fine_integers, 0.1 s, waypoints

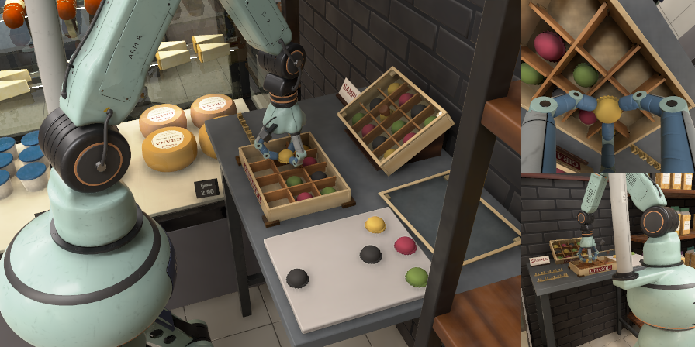R 373 157 34, 0 -1 -100, -27 96 -1, 34, tips 0 -25 132, 22 12 132, -22 12 133. Base. Camera 106 -757 732, 17 77 -61, 96 -27 -7
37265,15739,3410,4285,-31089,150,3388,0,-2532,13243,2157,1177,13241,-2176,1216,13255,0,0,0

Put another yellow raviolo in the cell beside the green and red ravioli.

37318,15932,2410,4488,-31106,32,1977,0,-2213,13097,1380,880,12861,-1573,717,12953,33,-26,-6
